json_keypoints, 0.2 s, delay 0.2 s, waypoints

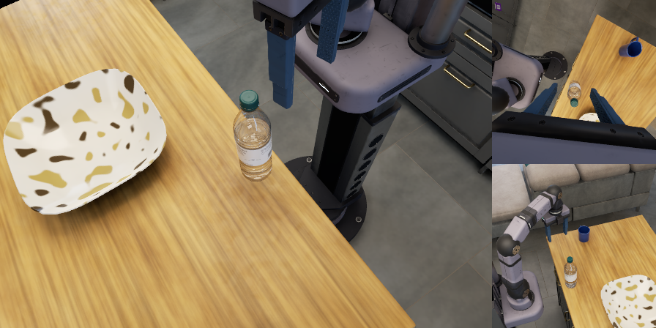R 308 195 354, -1 0 -100, 96 28 -1, 83. Camera 524 436 706, -20 -44 -88, -84 54 -8
{"arm": {"points": [309.4, 195.0, 473.9, 258.8, 180.3, 354.4, 357.7, 209.3, 353.4]}}

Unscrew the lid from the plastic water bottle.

{"arm": {"points": [329.0, 149.1, 448.3, 289.2, 165.1, 328.3, 368.8, 132.3, 328.4]}}
